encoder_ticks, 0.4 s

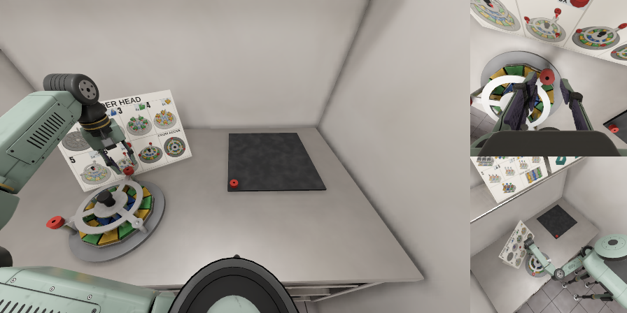R joints -88 103 77 87 77 103 137, 623 367 128, 0 0 -100, 66 -76 0, 42. Torso joints 595. Base. Camera 239 -2 509, 73 -2 -68, -2 -100 0
1047,3224,2926,3041,2923,3218,3604,42,595,0,0,2048

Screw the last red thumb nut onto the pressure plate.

1045,3272,2902,3154,2852,3204,3225,45,595,0,0,2048
